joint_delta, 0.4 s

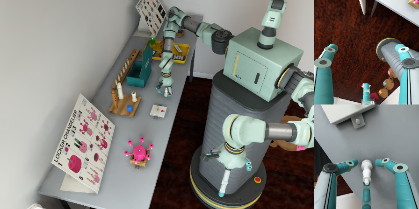R joints 78 96 -127 125 -139 59 -51, 195 -469 27, 0 0 -100, -25 -97 0, 48, tips 0 -32 146, 28 16 146, -28 16 146. L joints 115 37 -103 78 -112 120 -91, 556 257 402, 0 0 -100, 0 -100 0, 142, tips 0 82 147, 71 -41 147, -71 -41 147. Torso joints 423. Base. Camera 1022 478 1236, -43 -54 -72, -77 64 -2

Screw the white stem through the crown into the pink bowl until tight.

R491488490489492477522501t500500501i501501500m500501501 L500501500501500500500500 B500500500
